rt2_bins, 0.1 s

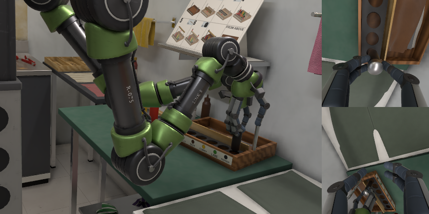R 532 -226 226, 24 -5 -97, -94 24 -24, 39, tips 0 -28 145, 12 27 146, -12 27 146. L 665 -65 133, 14 3 -99, 97 18 14, 24, tips 0 21 145, 12 -20 146, -12 -21 146. Base. Camera -210 -881 532, 53 80 -28, 84 -53 10

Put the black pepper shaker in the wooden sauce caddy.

0 128 128 128 128 128 128 176 128 128 128 128 128 128 128 128 128 127 127 126 127 132 128 238 128 128 128 128 128 128 128 128 128 128 128 128
